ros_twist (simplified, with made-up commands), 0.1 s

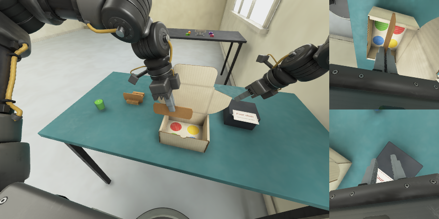R 611 -187 129, 36 35 -87, 71 -70 1, 30. L 441 75 160, 0 -29 -96, 100 1 0, 2. Base. Head 15 43. Camera 131 21 441, 71 18 -68, 25 -97 0

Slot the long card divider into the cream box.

right_twist: {linear: {x: 0.000, y: 0.000, z: 0.000}, angular: {x: 0.00, y: 0.00, z: 0.00}}
right_gripper: {position: 0.030}
left_twist: {linear: {x: 0.003, y: -0.131, z: -0.065}, angular: {x: 0.00, y: 0.00, z: 0.00}}
left_gripper: {position: 0.000}
cmd_vel: {linear: {x: 0.000, y: 0.000}, angular: {z: 0.00}}
head: {pan: 0.00, tilt: 0.00}
